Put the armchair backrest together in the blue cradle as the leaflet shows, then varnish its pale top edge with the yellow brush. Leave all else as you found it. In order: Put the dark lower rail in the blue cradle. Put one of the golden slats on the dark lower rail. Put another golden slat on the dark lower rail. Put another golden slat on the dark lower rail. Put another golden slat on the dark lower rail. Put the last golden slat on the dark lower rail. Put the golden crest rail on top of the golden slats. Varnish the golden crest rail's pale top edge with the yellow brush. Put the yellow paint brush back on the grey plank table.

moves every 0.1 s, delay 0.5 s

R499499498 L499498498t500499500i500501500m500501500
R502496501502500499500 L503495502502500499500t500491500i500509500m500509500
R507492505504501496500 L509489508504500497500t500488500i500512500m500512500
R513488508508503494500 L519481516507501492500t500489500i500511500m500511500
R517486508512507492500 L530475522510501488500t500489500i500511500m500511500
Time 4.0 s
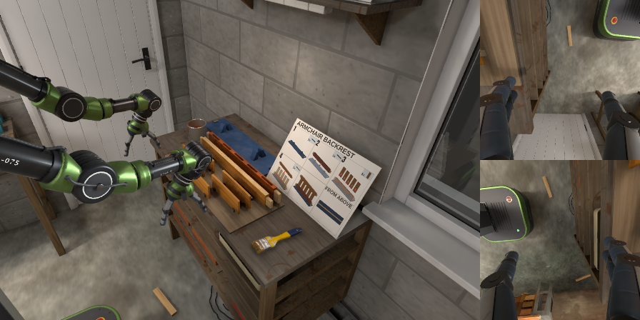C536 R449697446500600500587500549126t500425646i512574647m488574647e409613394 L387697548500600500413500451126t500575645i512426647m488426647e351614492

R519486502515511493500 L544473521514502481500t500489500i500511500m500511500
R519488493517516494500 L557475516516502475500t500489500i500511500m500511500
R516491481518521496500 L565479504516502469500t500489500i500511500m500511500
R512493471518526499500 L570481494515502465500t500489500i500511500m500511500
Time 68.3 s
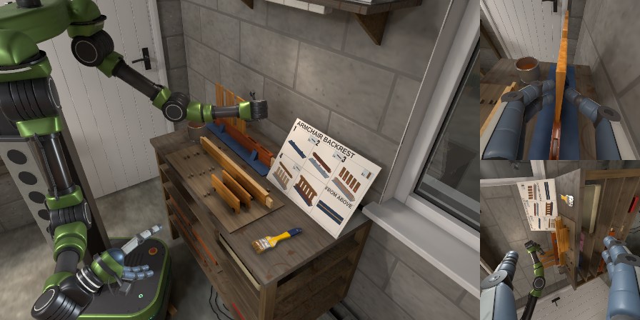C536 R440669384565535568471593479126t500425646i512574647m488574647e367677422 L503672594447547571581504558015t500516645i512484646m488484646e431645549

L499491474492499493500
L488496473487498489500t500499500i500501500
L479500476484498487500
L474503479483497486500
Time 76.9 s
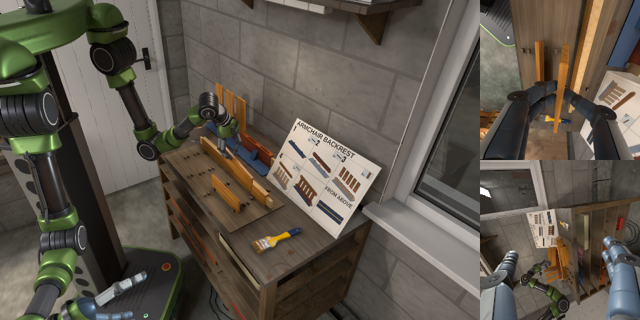C536 R438669350575535556468593484126t500425646i512574647m488574647e373677400 L490675508506599491582500557003t500511644i512491646m488490646e408677524

L516484537520499513500
L516486535518498514500
L517488535517497515500
L518490535517497515500
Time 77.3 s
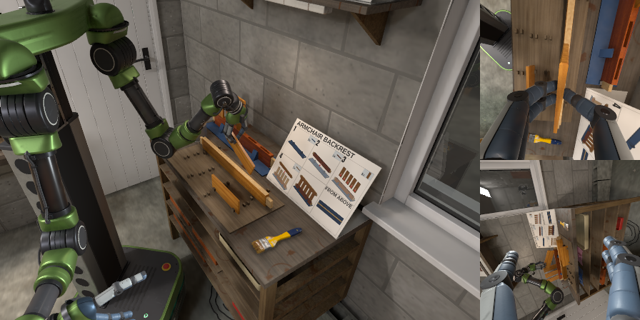C536 R438669350575535556468593484126t500425646i512574647m488574647e373677400 L494665523491599515582499557003t500511644i512491646m488490646e424671521

L518492535518498514500
L518494534519499514500t500481490
L518497534519500513500
L519499534519500513500
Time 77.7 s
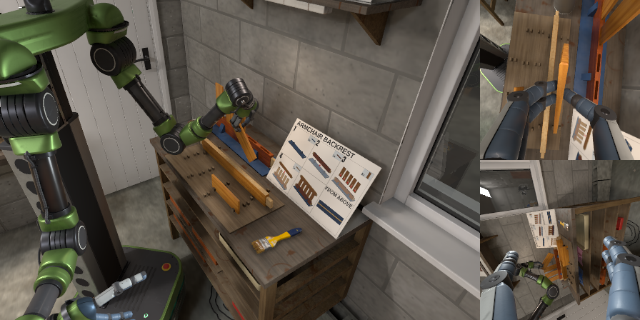C536 R438669350575535556468593484126t500425646i512574647m488574647e372677400 L499659536475590536582499558003t500510644i512491646m488490646e434666520

L519501535519500513500
L519504535519500513500
L518507534519500513500
L517511534519500512500
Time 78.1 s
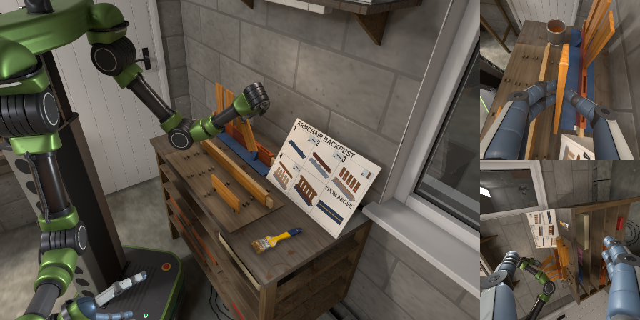C536 R438669350575535556468593484126t500425646i512574647m488574647e372677400 L506656548458574553580502560003t500511644i512491646m488490646e442661521

L516514532517500511500
L511518524512500508500
L506520514507501505500
L501515506503501502500
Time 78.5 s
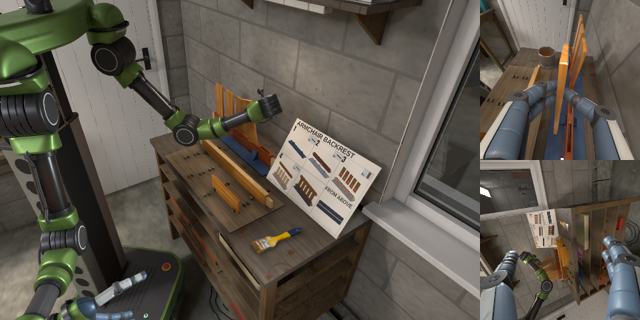C536 R438669350575535556468593484126t500425646i512574647m488574647e372677400 L512657560447552567579501561003t500511644i512491646m488490646e446657523

hold
hold
hold
hold
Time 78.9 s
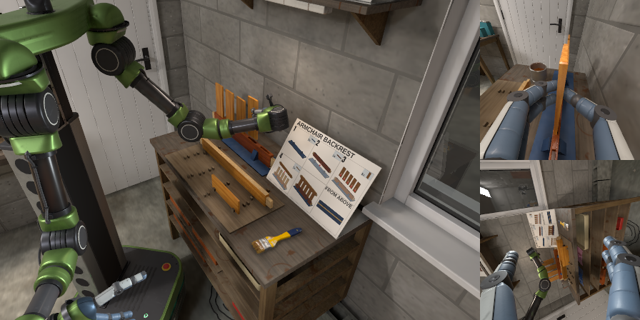C536 R438669350575535556468593484126t500425646i512574647m488574647e372677400 L517661570441531575579500562003t500511644i512491646m488490646e450654525

L499501500
L499503501
L499504501
L499505501
L498505501t500481491i500520490m500518491
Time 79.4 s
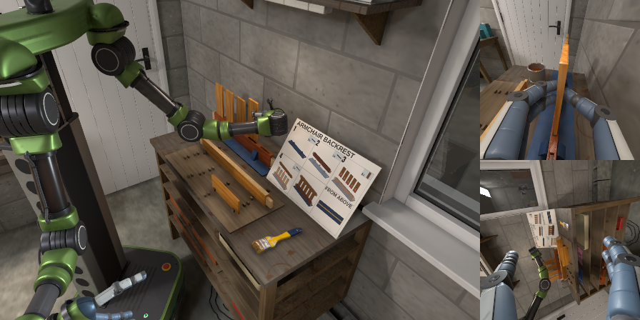C536 R438669350575535556468593484126t500425646i512574647m488574647e372677400 L518664571442529576579500561003t500511644i512491646m488490646e450654526

L498506500
L499507500
L499508500
L499510501
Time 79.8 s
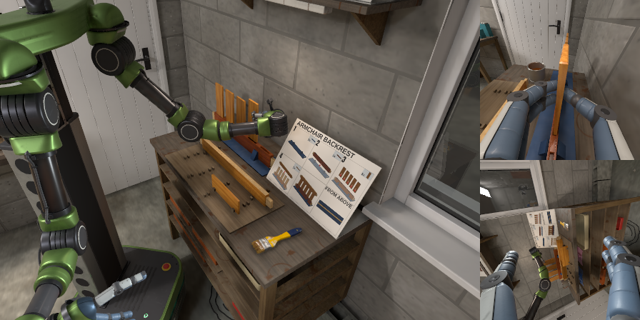C536 R438669350575535556468593484126t500425646i512574647m488574647e372677400 L518666571442530576579500561003t500511644i512491646m488490646e450654526

L499510501
L499509501
L499507501
hold
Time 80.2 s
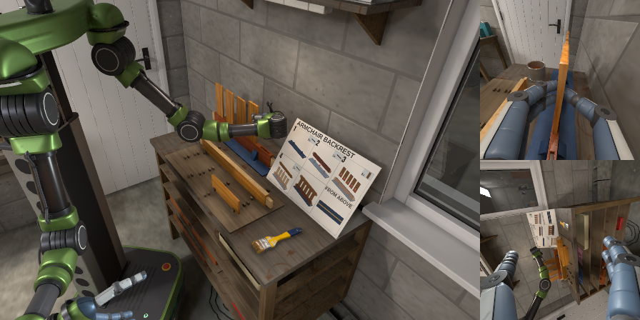C536 R438669350575535556468593484126t500425646i512574647m488574647e372677400 L517668571442529576579500561003t500511644i512491646m488490646e450655526

hold
hold
Lt500490496i500510496m500509496
Lt500499500i500501500m500501500
